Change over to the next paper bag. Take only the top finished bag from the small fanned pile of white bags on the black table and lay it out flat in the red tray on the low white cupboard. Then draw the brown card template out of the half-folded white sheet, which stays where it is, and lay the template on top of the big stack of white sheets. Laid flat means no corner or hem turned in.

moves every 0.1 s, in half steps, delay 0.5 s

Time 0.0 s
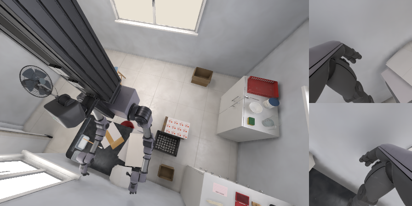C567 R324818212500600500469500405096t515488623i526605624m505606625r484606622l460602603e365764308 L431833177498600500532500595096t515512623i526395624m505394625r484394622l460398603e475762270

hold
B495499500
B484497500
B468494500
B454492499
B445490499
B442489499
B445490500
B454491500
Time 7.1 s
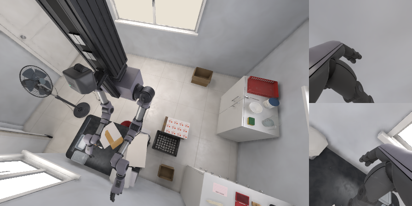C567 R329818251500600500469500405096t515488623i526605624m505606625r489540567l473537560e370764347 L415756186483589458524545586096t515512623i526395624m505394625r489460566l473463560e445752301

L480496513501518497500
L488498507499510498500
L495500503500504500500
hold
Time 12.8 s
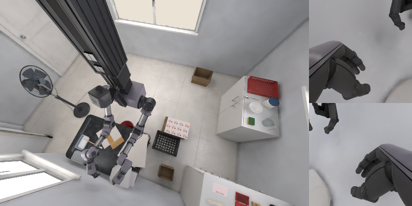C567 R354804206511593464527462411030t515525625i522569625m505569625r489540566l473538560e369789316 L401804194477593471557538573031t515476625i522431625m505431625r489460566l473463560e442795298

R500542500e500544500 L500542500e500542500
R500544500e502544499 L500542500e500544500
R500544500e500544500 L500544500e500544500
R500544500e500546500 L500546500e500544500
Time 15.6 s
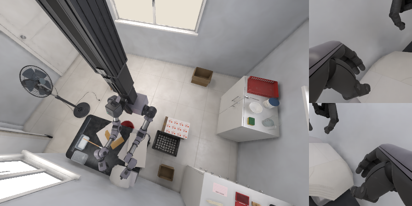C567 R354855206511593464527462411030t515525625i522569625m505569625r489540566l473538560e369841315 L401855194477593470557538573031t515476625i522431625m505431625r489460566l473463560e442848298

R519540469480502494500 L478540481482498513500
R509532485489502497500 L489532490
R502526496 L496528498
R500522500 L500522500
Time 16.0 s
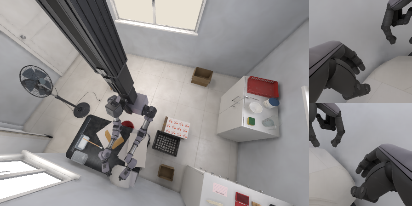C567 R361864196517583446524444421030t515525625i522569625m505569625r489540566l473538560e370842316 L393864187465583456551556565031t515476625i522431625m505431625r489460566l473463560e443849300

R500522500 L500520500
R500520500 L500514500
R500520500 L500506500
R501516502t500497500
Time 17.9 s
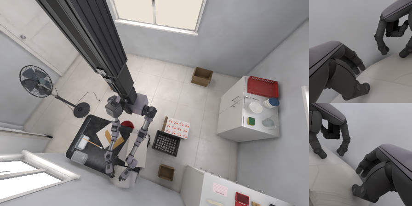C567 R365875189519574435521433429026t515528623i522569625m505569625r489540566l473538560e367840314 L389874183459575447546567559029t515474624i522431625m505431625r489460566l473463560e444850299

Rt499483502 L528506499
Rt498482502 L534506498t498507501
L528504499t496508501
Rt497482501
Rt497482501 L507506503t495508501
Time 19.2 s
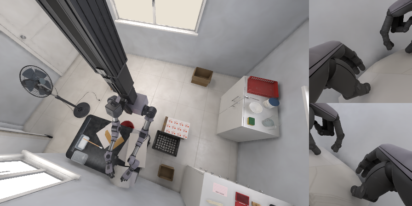C567 R365875189519574435521433429029t516526624i522569625m505569625r489540566l473538560e367840314 L394874182459574447546567559030t516475624i522431625m505431625r489460566l473463560e448851299

R497484507t498484500 L472492508t502496500
R493490507t499489499 L468498509t503494499
R492502503t500496499 L474500504t503494499
R496514500t501502500 L487504501
R498520501t501504500 L498508501
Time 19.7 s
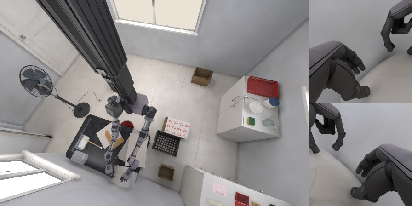C567 R365874189519574435521433429032t514522625i522569625m505569625r489540566l473538560e368840314 L395872182459575447546566559036t512482625i522431625m505431625r489460566l473463560e448851299

R499522503t501505500 L501510502
R502522503t501504500 L501512502
R503520501t501501500 L500512500
R503518501t501498501 L502512499
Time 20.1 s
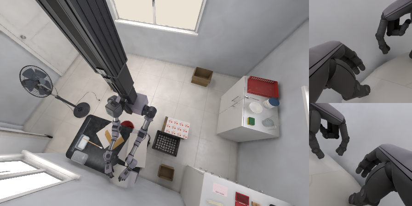C567 R364872190519574436521433429044t513510625i522569625m505569625r489540566l473538560e368841315 L389871183459575448546566559032t514477624i522431625m505431625r489460566l473463560e444850299

L503514501
L501512502
Rt500492501
Lt500502501
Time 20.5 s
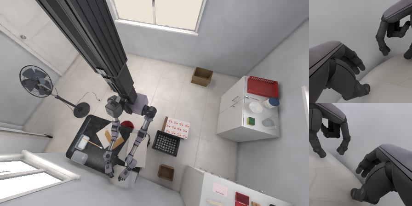C567 R363874190518574436521433429032t514523624i522569625m505569625r489540566l473538560e367840315 L388872184459575448546566559031t515476624i522431625m505431625r489460566l473463560e444849299

Rt500490502 Lt500503501
hold
Rt500489502 Lt500504501
R505500504t500488502
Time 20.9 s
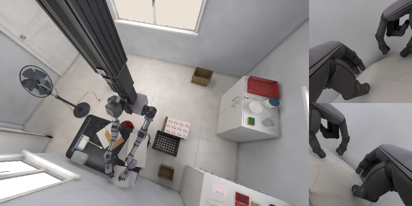C567 R363875190518574436522433429026t515528624i522569625m505569625r489540566l473538560e366840314 L388874183459575447546567559029t515474624i522431625m505431625r489460566l473463560e444849299

R505482504 Lt500505501
R504468502t500489501
R501466502 Lt500506501
R497474499t500503499
R494488502t500507499 Lt500507501
R492502503t500508499 Lt500507501
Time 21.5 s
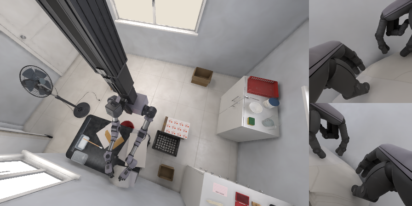C567 R363875190518574436522433429028t515526624i522569625m505569625r489540566l473538560e367840315 L388874183459575447546567559028t515473624i522431625m505431625r489460566l473463560e444849299

R494514502 Lt500507501
R497522502 Lt499508501
R498524501
R499524503
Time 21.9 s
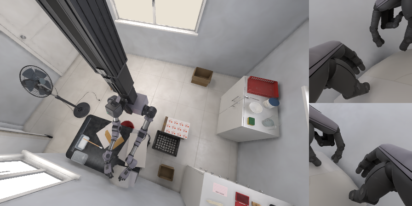C567 R364869190519574436521433429038t515516625i522569625m505569625r489540566l473538560e368841315 L388874183459575447546567559028t515474624i522431625m505431625r489460566l473463560e444849299

R501520502 Lt499508501
R501516502
R501514502 Lt500509501
R501514502
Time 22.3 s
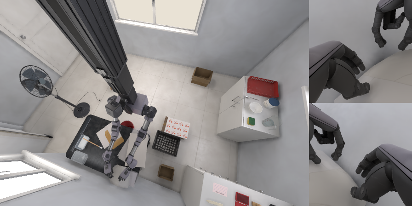C567 R362871190519574436522433429030t515524624i522569625m505569625r489540566l473538560e367841315 L388874183459575447546567559029t515474624i522431625m505431625r489460566l473463560e444849299

R503512501t500498501
Rt500496501
Rt500494501
hold
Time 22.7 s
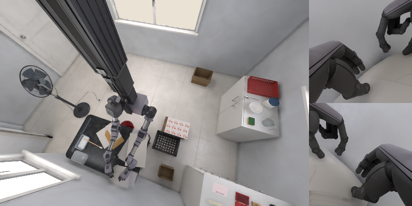C567 R362875190519574436521433429029t515525624i522569625m505569625r489540566l473538560e366841315 L388874183459574447546567559029t515475624i522431625m505431625r489460566l473463560e444849299

Rt500492502
Rt500492502
Rt500491502 L502508503
Rt500491502 L513508501
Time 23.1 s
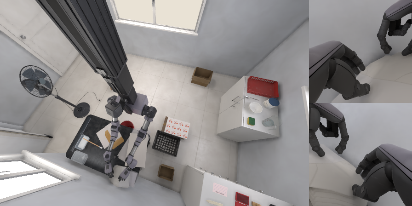C567 R362875190518574436522433429026t515528623i522569625m505569625r489540566l473538560e366840314 L388874183459574447546567559030t515476624i522431625m505431625r489460566l473463560e444849299

Rt500490501 L523508499
Rt500489501 L532508499
L532508499t497508500
Rt499489502 L523508499
Rt499488502 Lt496509501
L505506504
Lt496508501
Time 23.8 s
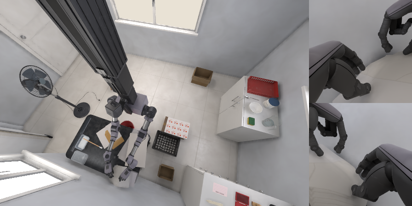C567 R362875190518574436521433429027t516528624i522569625m505569625r489540566l473538560e366840314 L390874183459574447546567559030t517475624i522431625m505431625r489460566l473463560e445850299

Rt499488501
Rt499487501
L507508503
Rt498487501 L527508497
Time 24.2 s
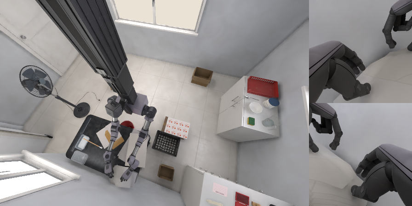C567 R362875190518574436521433429028t516526624i522569625m505569625r489540566l473538560e366840314 L394874182459574447546567559030t517476624i522431625m505431625r489460566l473463560e448851298

Rt498487501 L547508492t497507501
Rt498486501 L559508489
L561508488
L559510489
L556508491
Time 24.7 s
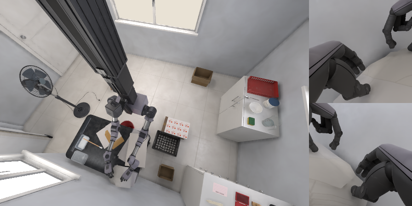C567 R362875190518574436521433429028t516526624i522569625m505569625r489540566l473538560e366840314 L394874182459574447546567559031t515476624i522431625m505431625r489460566l473463560e448851299

Rt499486501 L551508491t499505500
L549508491t499504500
L547510492
L545510493t500504500
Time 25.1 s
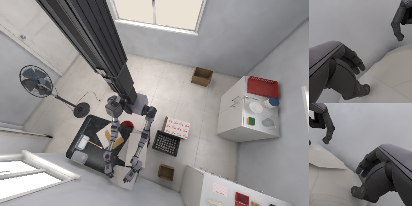C567 R362875189519574435521433429029t515525624i522569625m505569625r489540566l473538560e366840314 L404874179459574447546567559032t514477625i522431625m505431625r489460566l473463560e455852297

L531508497
hold
Lt499505501
Rt499486502
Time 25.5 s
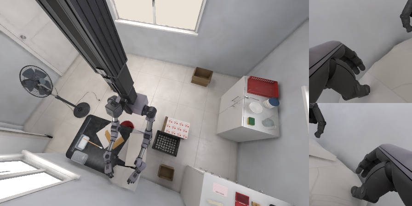C567 R362875189519574435521433429029t515525624i522569625m505569625r489540566l473538560e366840314 L414875177459574447546567559032t514477625i522431625m505431625r489460566l473463560e462853295

hold
hold
R503500508 L500490504t500506501
R503484508 L500472504
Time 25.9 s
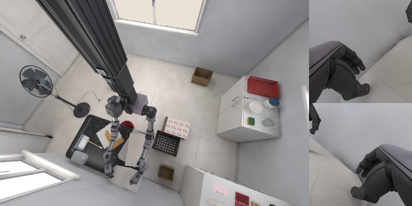C567 R362875189519574435521433429030t515525624i522569625m505569625r489540566l473538560e366840314 L420875175459575447546567559030t515476624i522431625m505431625r489460566l473463560e467853293

R503472505 L501458502t500503500
R501464502 L506458501500502500500t500499500i500498500m500498500
R499452503t500502499 L537470510502512499500t501497499
R497446514500498500500t501511499 L573484525504522495500t501498500i500498500m500498500
R482450542508498502500t501512498 L595494535506526491500t500500499i500498500m500498500
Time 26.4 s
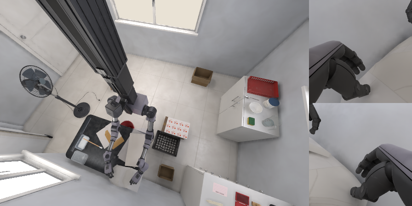C567 R362874190518574436521433429033t515521626i522569625m505569625r489540566l473538560e366840315 L420874175459575448546566559034t514479625i522431625m505431625r489460566l473463560e467853294

R464456570515496505500t501509499 L596494536507528493500t500501500
R447454585518496505500 L592494534507528493500t500503500i500497500m500497500
R441452589519494507500 L593494536507530493500t500501500i500499500m500499500
R445454589520494506500 L595494535507530493500t500504500i500496500m500496500
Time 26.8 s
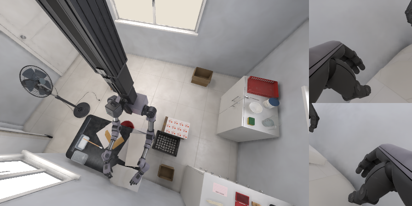C567 R362865191519574436522433429041t514513626i522569625m505569625r489540566l473538560e368842316 L425867177457575450550566557035t515479625i523429625m505429625r489460566l473463560e469853293

R451458583518496505500 L590494531506528494500
R469474552511498503500 L557496519505516497500
R485490521506498501500 L521498508
hold
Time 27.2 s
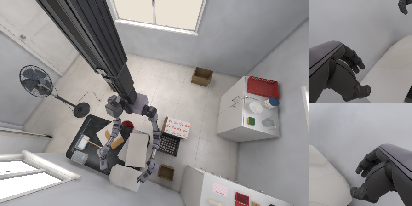C567 R354855205518581444525441423030t515524624i522569625m505569625r489540566l473538560e368848322 L444866185454580462563560549039t515480624i523426626m505426625r489460566l473463560e490851293

hold
hold
hold
L500502500
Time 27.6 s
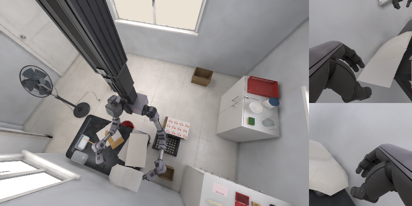C567 R346849219516586452529450419030t515524624i522569625m505569625r489540566l473538560e362852327 L459864191451583472572556541045t515483624i523423626m505423625r489460566l473463560e507845292

R501500497
L502502499
hold
hold
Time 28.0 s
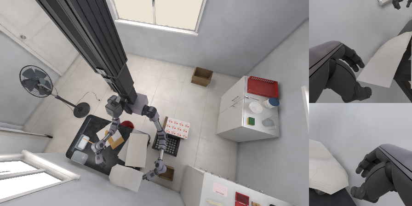C567 R346849219516587453529450418030t515524624i522569625m505569625r489540566l473538560e361852327 L459865190451583473572556541045t515483624i523423626m505423625r489460566l473463560e507845292

hold
L490524506497502507500
L481550512493502511500
L476566515491500515500
L476564515491500515500
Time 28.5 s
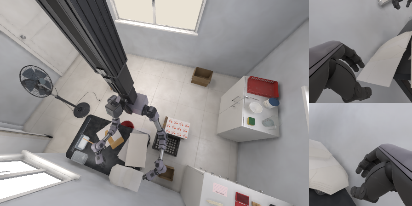C567 R346849219516587453529450418030t515524624i522569625m505569625r489540566l473538560e361851327 L459865190451583473572556541045t515483624i523423626m505423625r489460566l473463560e507845291

L477562512492500517500
L476552508492500514500
L471534499495500510500
L468510490
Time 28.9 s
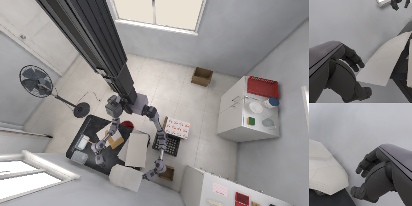C567 R346849219516587453529450418030t515524624i522569625m505569625r489540566l473538560e361851327 L457869191448580471570559539045t515483624i523423626m505423625r489460566l473463560e506846293

L467498481
L468496480
L470492483
L472488485
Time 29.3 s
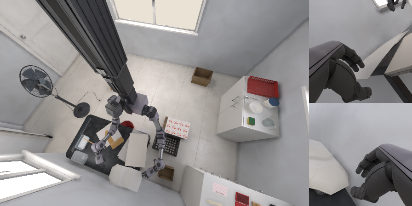C567 R346849219516587453529450418030t515524624i522569625m505569625r489540566l473538560e361851327 L452882194439572467563569535045t515483624i523423626m505423625r489460566l473463560e503849295

L475482487
L478478488t500499500i500502500m500502500
L484478489
L487480491t500497500
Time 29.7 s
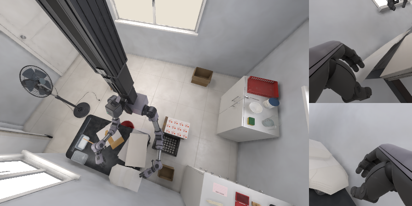C567 R346849219516587453529450418030t515524624i522569625m505569625r489540566l473538560e361851327 L445883191438570466562571534045t515483624i523423626m505423625r489460566l473463560e497849291

L492484495t500499500
L494486499t500495499i500503499m500502499r500500499l500500499
L497488499t500499500i500502500m500501500r500501500l500499500
L496488498t500496500i500505500m500505500r500501500
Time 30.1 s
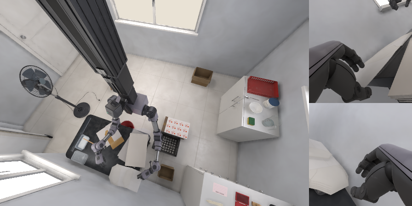C567 R346849219516587453529450418030t515524624i522569625m505569625r489540566l473538560e361851327 L440880188438571466562571534045t515483624i523423626m505423625r489460566l473463560e493848289

L496488498t500497500r500500501l500500501
L496488498t500495500i499506500m500506500
L497488499t500493500i500505500m500505500
L497488499t500490500i500505500m500506500
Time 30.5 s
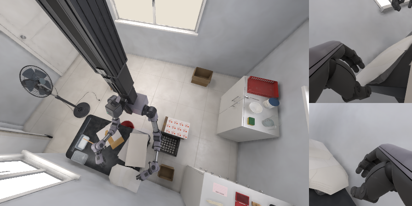C567 R346849219516587453529450418030t515524624i522569625m505569625r489540566l473538560e361851327 L438876187438571466562571535041t515481624i523425625m505425625r489460566l473463559e492848288

L496488498i500505500m500505500
L496488498t500497500i500505500m500505500
L496488498t500497500i500505500m500505500
L499490498t500497500i500505500m500505500
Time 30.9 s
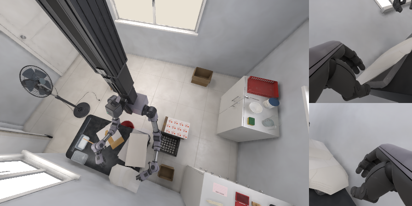C567 R346849219516587453529450418030t515524624i522569625m505569625r489540566l473538560e361851327 L437874186438571466562571535031t515477624i522431625m505430625r489460566l473462560e491848288

L499490498i499505500m500505500
L499490498t500496500i499505500m500505500
L497492499t500496500i499506500m500505500
Lt500496500i499506500m500505500
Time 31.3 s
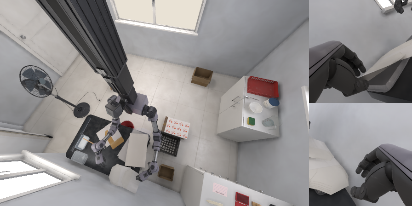C567 R346849219516587453529450418030t515524624i522569625m505569625r489540566l473538560e361851327 L436871186438571466562571535016t515468624i522437625m505437625r489460567l473462560e491848288

Lt500496500i499506500m500505500
Lt500496500i499506499m500505500
Lt500495500i499506499m500506500
Lt500493499
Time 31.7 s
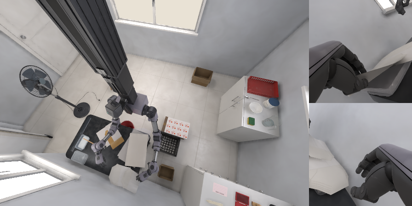C567 R346849219516587453529450418030t515524624i522569625m505569625r489540566l473538560e361851327 L436869186438571466562571534007t515465624i521443626m505443625r489460567l473462560e491847288

Lt500493498m500503498r500500499l500500499
Lt501488496i499508497m500505496r500500497l500500498
Lt502484494i499511496m500507495l500500497
Lr500500497
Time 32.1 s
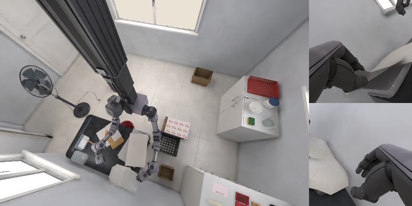C567 R346849219516587453529450418030t515524624i522569625m505569625r489540566l473538560e361851327 L436868186438571466562571535000t515463625i521448626m505448626r489460567l473462560e491847288

Lr500500497l500500497
Lr500500497
Lr500500497l500500498
Lr500500497l500500498
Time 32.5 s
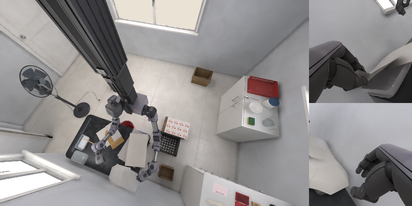C567 R346849219516587453529450418030t515524624i522569625m505569625r489540566l473538560e361851327 L436868186438571466562571535000t515462625i521448626m505449626r489460566l473462559e491847288

Ll500499498
L500498500r500499497l500499498
Ll500499498
L500500500l500499498
